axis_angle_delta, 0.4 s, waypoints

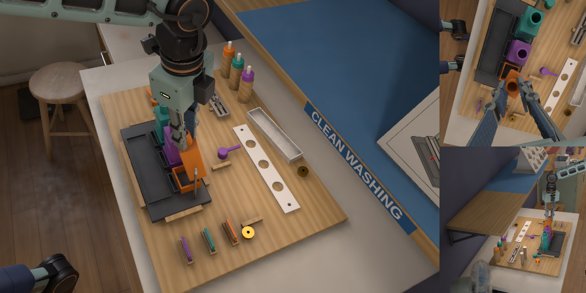R 516 -79 187, 6 4 -100, 96 28 7, 22. Base. Camera 250 -398 671, 48 41 -78, 72 -69 8

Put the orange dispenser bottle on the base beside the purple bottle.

position: -1.6 1.3 -0.3; rotation: -0.22 0.16 0.96 9.9; gripper: 1.6
base: 0.0 0.0 0.0
